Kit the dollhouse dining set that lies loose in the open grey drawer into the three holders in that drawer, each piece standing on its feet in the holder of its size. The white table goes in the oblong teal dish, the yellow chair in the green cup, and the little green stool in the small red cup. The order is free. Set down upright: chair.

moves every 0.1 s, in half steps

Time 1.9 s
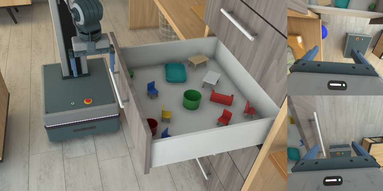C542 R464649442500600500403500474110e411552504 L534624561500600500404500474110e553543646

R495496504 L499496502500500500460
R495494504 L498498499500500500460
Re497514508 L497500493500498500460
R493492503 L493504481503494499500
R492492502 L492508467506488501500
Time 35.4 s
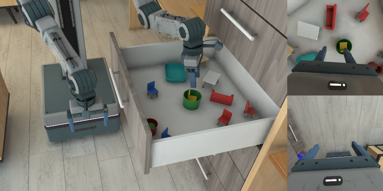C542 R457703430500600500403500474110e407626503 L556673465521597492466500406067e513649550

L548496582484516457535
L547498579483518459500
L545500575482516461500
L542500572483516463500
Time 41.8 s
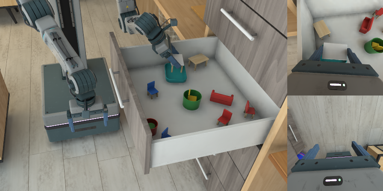C542 R456703430500600500403500474110e407625503 L543676501565576500500500400079e488673580

L499506502
L499518502
L499528502
L499534502
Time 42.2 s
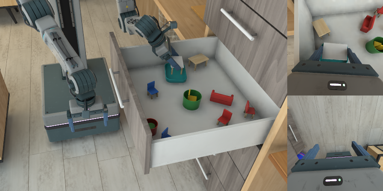C542 R456703430500600500403500474110e407625503 L543679501565576500500500400079e488673581

L499532502
L499526502
L497518501
L497512501500500500515
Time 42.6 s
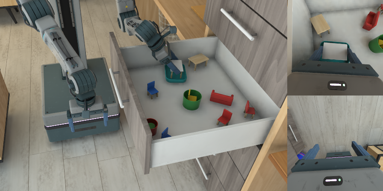C542 R456703430500600500403500474110e407625503 L543684501565576500500500400079e487674583

hold
hold
hold
hold
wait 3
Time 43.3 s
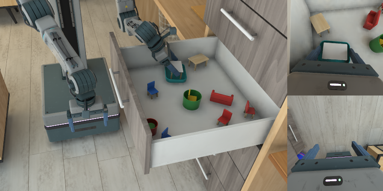C542 R456703430500600500403500474110e407625503 L543685501564576501500500400094e487674584

L499486502
L499472502
L499448497
L499426490
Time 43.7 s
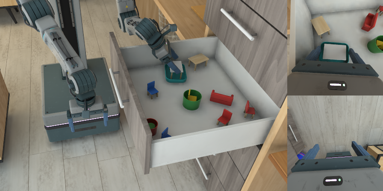C542 R456703430500600500403500474110e407625503 L543680501564576500500500400094e487674582

L500414477
L502414463
L503424457
L503438457
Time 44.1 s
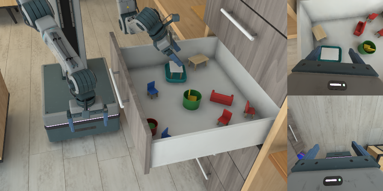C542 R456703430500600500403500474110e407625503 L543667495564576500500500400094e489671573

L501454468
L500466477
hold
hold
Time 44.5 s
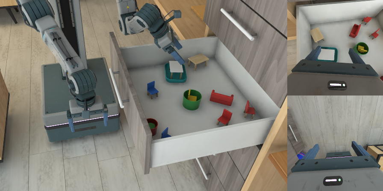C542 R456703430500600500403500474110e407625503 L544662491564576501500500400094e490668566

hold
hold
hold
hold
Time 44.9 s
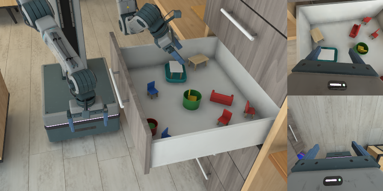C542 R457703430500600500403500474110e407625503 L544662491564576501500500400094e490668566

hold
hold
hold
hold
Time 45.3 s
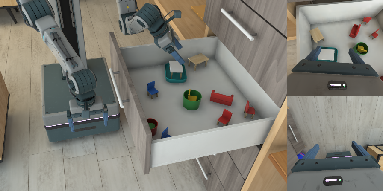C542 R457703430500600500403500474110e407625503 L544662491564576501500500400094e490668566

done
